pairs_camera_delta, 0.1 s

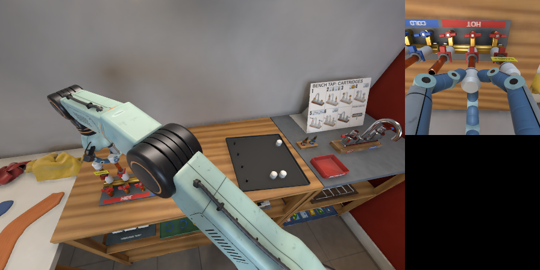R -349 88 603, 2 70 71, -95 -21 23, 19, tips 0 -19 145, 13 9 145, -15 9 145. Base. Head -11 45. Camera 1561, 0 -71 -71

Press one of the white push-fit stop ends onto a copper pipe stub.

position x=+1 y=+3 z=+4 rotation rx=+0.0 ry=+0.0 rz=+0.1 grip=+12 thumb thumb_x=+0 thumb_y=+34 thumb_z=-23 index index_x=-38 index_y=-23 index_z=-37 middle middle_x=+36 middle_y=-26 middle_z=-35 | base forward=+0 left=+0 turn_left=+0.0
